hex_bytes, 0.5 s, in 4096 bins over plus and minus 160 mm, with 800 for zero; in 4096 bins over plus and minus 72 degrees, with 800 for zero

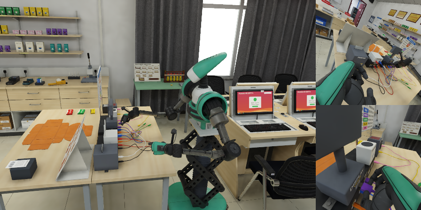R -290 841 1767, -52 85 -6, -22 -6 97, 7, tips 20 31 107, 18 62 109, 6 45 62, -10 43 55, -22 42 51. L 21 718 1240, 0 40 92, 100 -1 1, 14, tips 17 -27 107, 17 -67 108, 7 -43 75, -10 -41 66, -22 -39 60. Base. Camera 934, 1 35 94, 100 -3 0

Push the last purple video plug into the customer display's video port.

85180C81F8128007E0FFF800800800800800800800800800800800800800800800800800800800800800DB1800800800800800800800800800800800800800800800800800800
